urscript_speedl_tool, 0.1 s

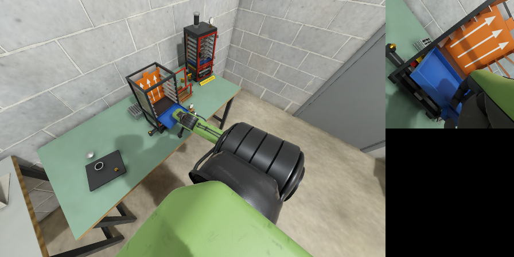R -73 641 485, 11 92 37, -71 -19 67, 5, tips 16 32 107, 19 60 109, 6 44 66, -10 37 59. Base. Head -49 57. Camera 1521, 0 83 55, 100 0 0

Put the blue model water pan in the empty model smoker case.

speedl(in_tool([0.028, 0.062, 0.017, 0.08, 0.08, 0.15]), a=5)
rq_move(255)
set_thumb([0.000, 0.000, 0.000])
set_index([0.000, 0.000, 0.000])
set_middle([0.000, 0.000, 0.000])
set_ring([0.000, 0.000, 0.000])
set_base([0.000, 0.000, 0.00])
set_head([0.00, 0.00])
